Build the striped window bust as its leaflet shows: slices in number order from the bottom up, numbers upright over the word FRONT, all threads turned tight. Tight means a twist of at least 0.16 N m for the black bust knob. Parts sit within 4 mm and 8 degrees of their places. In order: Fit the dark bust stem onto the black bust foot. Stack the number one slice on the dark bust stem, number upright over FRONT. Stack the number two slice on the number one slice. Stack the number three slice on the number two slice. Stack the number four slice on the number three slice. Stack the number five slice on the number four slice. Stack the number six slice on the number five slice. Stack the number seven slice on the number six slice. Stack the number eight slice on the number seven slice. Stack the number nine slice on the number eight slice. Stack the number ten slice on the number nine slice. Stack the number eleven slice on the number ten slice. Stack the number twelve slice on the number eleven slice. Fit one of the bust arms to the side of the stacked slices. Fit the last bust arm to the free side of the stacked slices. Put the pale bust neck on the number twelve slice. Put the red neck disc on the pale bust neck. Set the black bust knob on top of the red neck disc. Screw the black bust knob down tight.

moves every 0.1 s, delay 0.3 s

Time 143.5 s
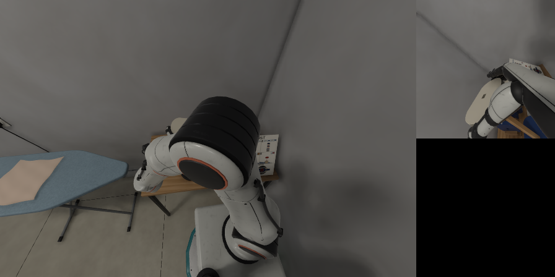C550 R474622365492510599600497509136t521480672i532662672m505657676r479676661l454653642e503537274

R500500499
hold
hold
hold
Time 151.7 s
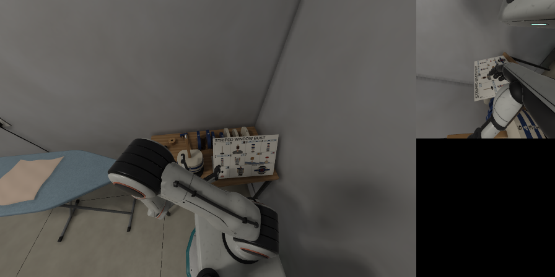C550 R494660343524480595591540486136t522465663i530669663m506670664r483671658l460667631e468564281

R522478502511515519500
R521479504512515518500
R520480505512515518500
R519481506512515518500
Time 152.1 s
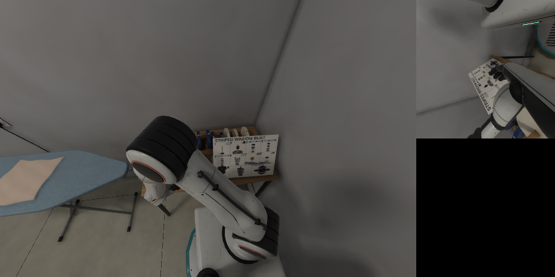C550 R505649342550475583571567477136t522465663i530669663m506670664r483671658l460667631e482551283

R518482506512515518500
R515483507512515517500
R514483508512515517500
R512483510512514517500
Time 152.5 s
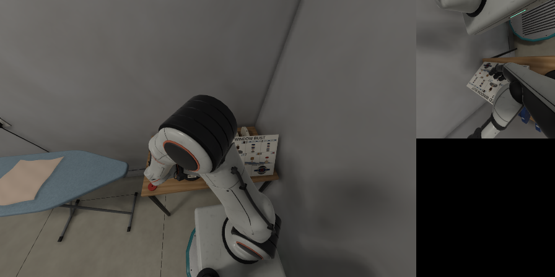C550 R515641343574479564544587478136t522465663i530669663m506670664r483671658l460667631e499541283

R511483511513514517500
R509484512513515517500
R507484512513515517500
R504483514513514517500
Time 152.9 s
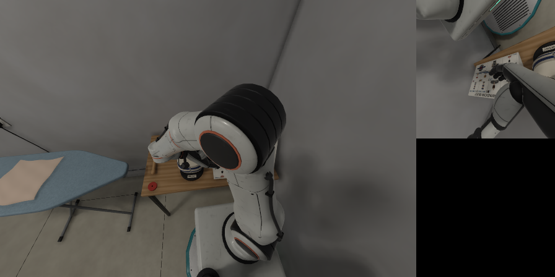C550 R521635345590491543515598489136t522465663i530669663m506670664r483671658l460667631e512535279

R502482515513514517500
R500482517513514517500
R499482519513514517500
R496481520513515517500
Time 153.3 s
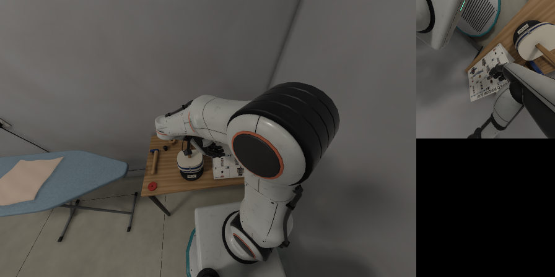C550 R524629350597509521489599509136t522465663i530669663m506670664r483671658l460667631e523532274

R494480521513515517500
R492480522513513517500
R491479524513513517500
R489478525514514518500
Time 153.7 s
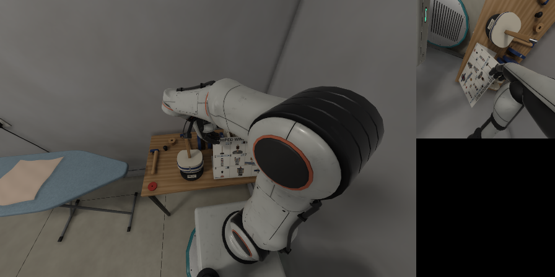C550 R523622357595532502469589533136t522465663i530669663m506670664r483671658l460667631e528531270

R488479526513514518500
R487478526513514518500
R486478527512514518500
R485477527512514518500
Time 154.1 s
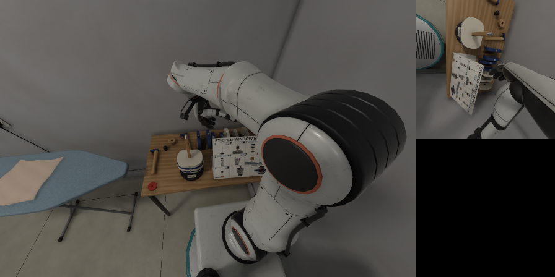C550 R518615367582556492458570557136t522465663i530669663m506670664r483671658l460667631e530531269

R486477526512514518500
R488477525512514519500
R490477524512514519500
R491479522510514518500
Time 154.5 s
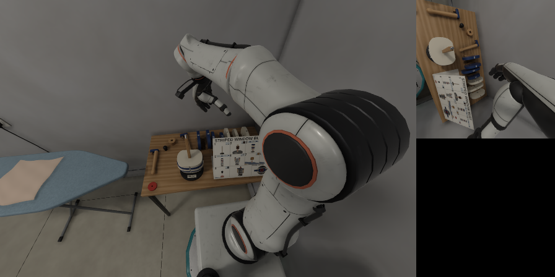C550 R510606379562578488457546578136t522465663i530669663m506670664r483671658l460667631e531531270

R492481519509512516500
R494486515508509512500
R496491508505506508500
R498495503503503504500
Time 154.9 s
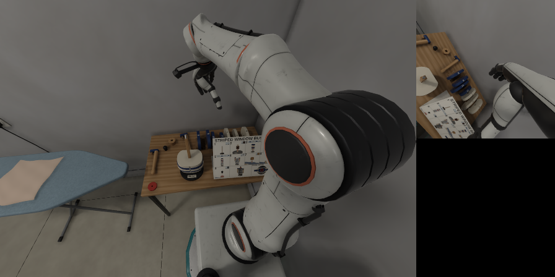C550 R504597390535593491467521592136t522465663i530669663m506670664r483671658l460667631e531531270

R500498501
hold
R501500499500500500500
hold
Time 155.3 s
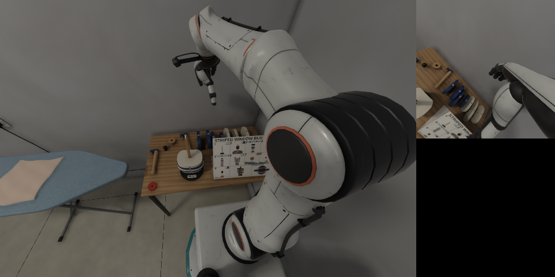C550 R501593395522597496475510596136t522465663i530669663m506670664r483671658l460667631e532531269

hold
hold
hold
R500500499
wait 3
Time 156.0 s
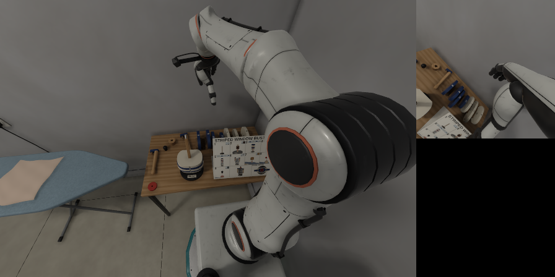C550 R501593395522597496475510596136t522465663i530669663m506670664r483671658l460667631e532531269

B504500500
B516500500
B532501500
B544501501
B548501501
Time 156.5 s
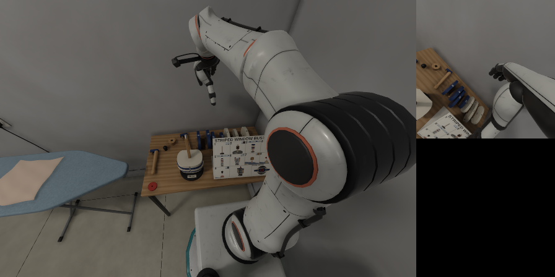C550 R500593395522597496475510596136t522465663i530669663m506670664r483671658l460667631e532531269

B544500500
B533500500
B516500500
hold
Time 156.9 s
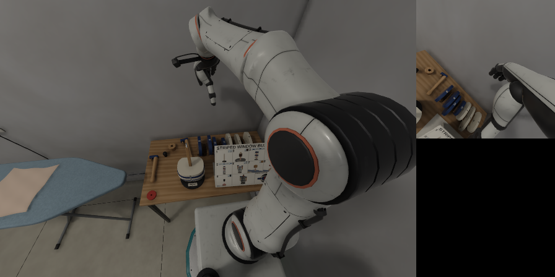C550 R501593395522597496475509596136t522465663i530669663m506670664r483671658l460667631e532531268

hold
hold
hold
hold
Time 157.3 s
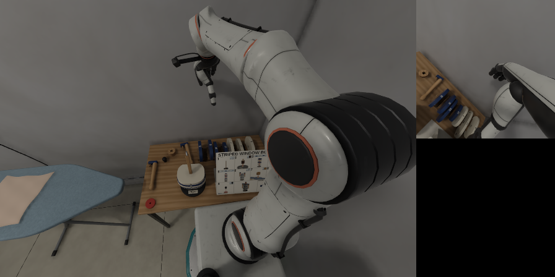C550 R501593395522597496475510596136t522465663i530669663m506670664r483671658l460667631e532531268

hold
hold
R501500499
R501502499
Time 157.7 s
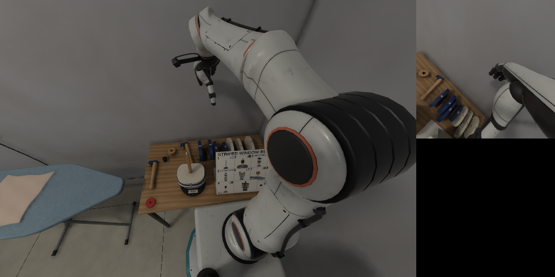C550 R501593395522597496475510596136t522465663i530669663m506670664r483671658l460667631e532531269

R501505499e500506500
R501508499e500511500
R501512499e500514500
R501515499e500516500
R501518499e500519500
